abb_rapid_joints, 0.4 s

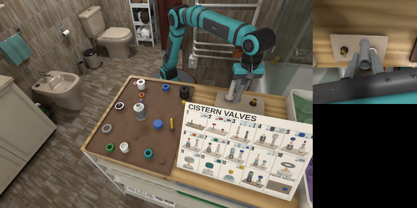R joints -17 16 70 0 93 -148, 788 219 169, 0 0 -100, -26 -97 0, 25. Base. Camera 1304 -191 737, -67 2 -74, 15 98 -11
MoveAbsJ [-16.8,16.4,70.0,-0.1,93.3,-148.1], vmax, fine, tool0;
g_MoveTo 25.1;
Set_base [0.0,0.0,0.0];

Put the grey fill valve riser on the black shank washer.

MoveAbsJ [-23.2,19.7,66.0,0.1,93.8,-155.2], vmax, fine, tool0;
g_MoveTo 14.1;
Set_base [0.1,0.1,0.0];
